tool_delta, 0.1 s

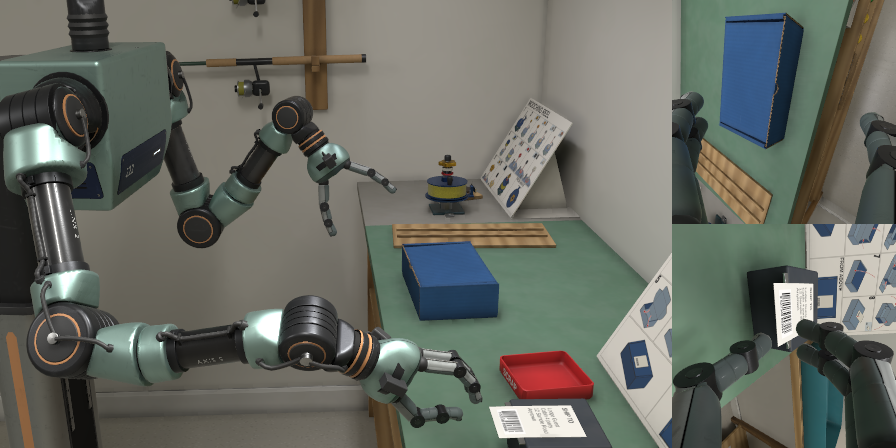R 154 548 898, 84 52 16, 53 -85 -1, 20, tips 0 -19 145, 12 18 147, -12 18 147. L 41 466 1511, 57 80 -17, -82 55 -16, 126, tips 0 75 145, 12 -74 146, -12 -74 146. Base. Camera 664, -1 31 95, 100 2 0

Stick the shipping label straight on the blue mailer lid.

R500494512487501498501t500500500i500500500m500500500 L500500500500500500500t500500500i500500500m500500500 B500500500
